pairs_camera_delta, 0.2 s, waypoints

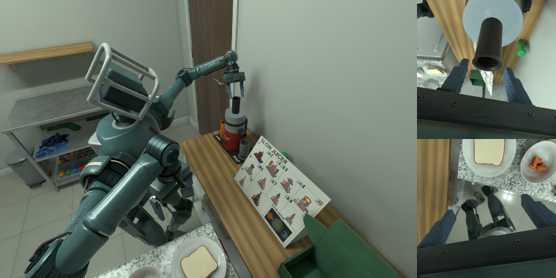R -97 185 613, 4 76 64, -61 53 -59, 110. L 156 -241 1142, 15 98 15, 98 -17 14, 58. Base. Camera 939, -4 -76 -65

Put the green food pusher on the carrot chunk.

R: position x=+0 y=+0 z=+0 | L: position x=-1 y=-18 z=-8 rotation rx=+0.5 ry=+0.2 rz=+0.5 | base forward=+0 left=+0 turn_left=+0.0
